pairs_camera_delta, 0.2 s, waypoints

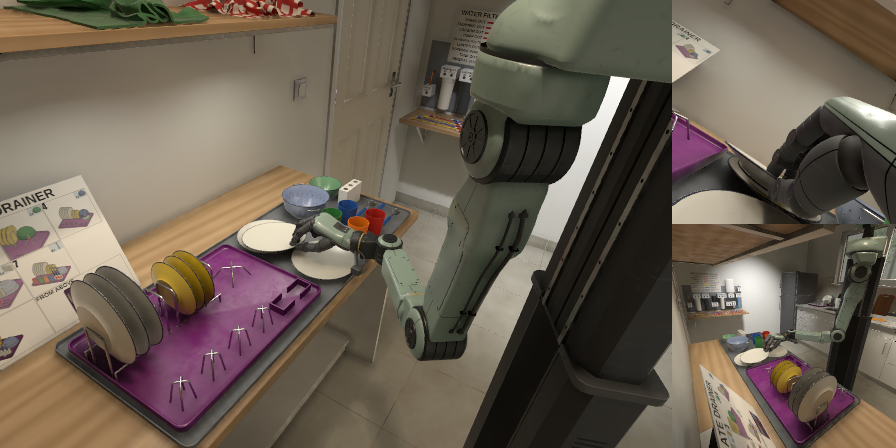R -107 54 1183, -77 35 53, -50 -85 -16, 0, tips 20 47 148, 31 64 150, 9 63 149, -13 48 77. Base. Camera 726, 9 -85 -52

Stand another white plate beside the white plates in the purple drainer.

position x=+1 y=-9 z=-5 rotation rx=+1.3 ry=-0.6 rz=+1.2 thumb thumb_x=+3 thumb_y=+26 thumb_z=-12 index index_x=-4 index_y=-16 index_z=-7 middle middle_x=-2 middle_y=-13 middle_z=-7 ring ring_x=+0 ring_y=+0 ring_z=-4 | base forward=+0 left=+0 turn_left=+0.0
